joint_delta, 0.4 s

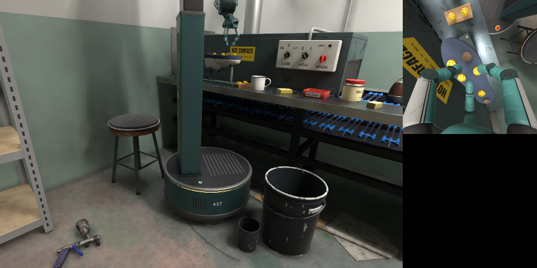R joints -84 12 95 -42 -112 -90, 184 342 941, 0 0 -100, -94 34 0, 36, tips 0 -26 152, 23 13 152, -23 13 153. Torso joints 821. Base. Camera -273 -1202 910, 17 92 -35, 98 -18 3

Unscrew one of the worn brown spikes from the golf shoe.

R497501498499499503500t500499501i500500500m500500500 B508500462
